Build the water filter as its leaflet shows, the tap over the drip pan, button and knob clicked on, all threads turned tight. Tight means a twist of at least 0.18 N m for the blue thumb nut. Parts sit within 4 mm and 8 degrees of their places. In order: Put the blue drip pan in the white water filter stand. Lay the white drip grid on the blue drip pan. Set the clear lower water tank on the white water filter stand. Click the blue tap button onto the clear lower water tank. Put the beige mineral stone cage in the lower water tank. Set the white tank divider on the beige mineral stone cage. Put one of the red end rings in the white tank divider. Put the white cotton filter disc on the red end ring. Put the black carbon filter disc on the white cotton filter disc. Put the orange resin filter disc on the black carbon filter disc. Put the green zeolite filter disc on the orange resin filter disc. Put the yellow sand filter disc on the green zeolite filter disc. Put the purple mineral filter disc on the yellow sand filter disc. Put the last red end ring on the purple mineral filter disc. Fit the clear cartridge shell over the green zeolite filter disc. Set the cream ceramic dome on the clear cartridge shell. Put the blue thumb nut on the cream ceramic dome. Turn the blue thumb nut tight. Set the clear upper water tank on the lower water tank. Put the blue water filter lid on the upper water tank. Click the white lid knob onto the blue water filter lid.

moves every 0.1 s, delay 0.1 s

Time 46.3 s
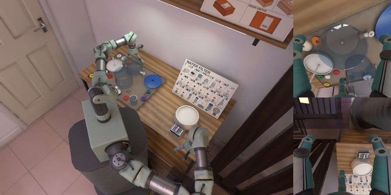C554 R557760339500600500464500593142t500418647i571541647m429541647e549712270 L466790555500600500587500451142t500596637i583452638m416452637e416724505

L500514498t500497502i498501501m503502502
L500508498t500497503i497502502m504502503
L499503498t500497503
L499500499t500501499i498501501m502501501
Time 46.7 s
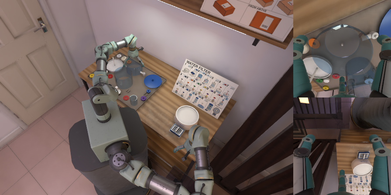C554 R557760339500600500464500593142t500418647i571541647m429541647e549712270 L466795555500600500587500451142t500595639i581453639m419453639e416726505

L499499499t500496502i493504504m507504504
Lt500499501i500499500m501501501
Lt500496503i497502502m504502503
Li500500501m501501501
